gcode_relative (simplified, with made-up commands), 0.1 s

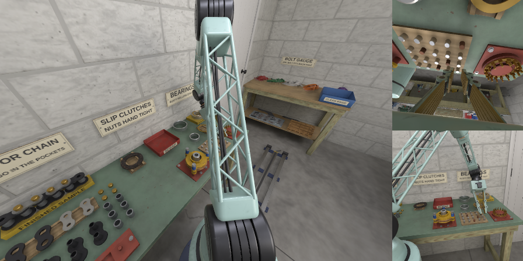R 361 -539 66, -64 0 -77, 0 -100 0, 25. Base. Camera 36 144 670, 51 -60 -61, -76 -65 0

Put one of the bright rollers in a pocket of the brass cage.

G91 G1 X0.0 Y-0.1 Z-4.1
